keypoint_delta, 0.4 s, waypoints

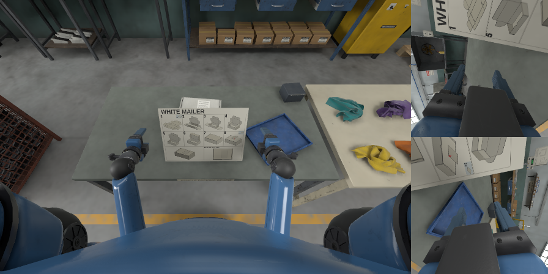R 263 645 402, -1 50 87, 0 -87 50, 66. L -282 645 398, 0 50 87, 0 87 -50, 66. Base. Head 0 58. Camera 841, 0 85 53, 100 0 0

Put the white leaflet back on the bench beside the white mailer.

R500499499500501500500501500 L500500499500499500500499500 B500500500
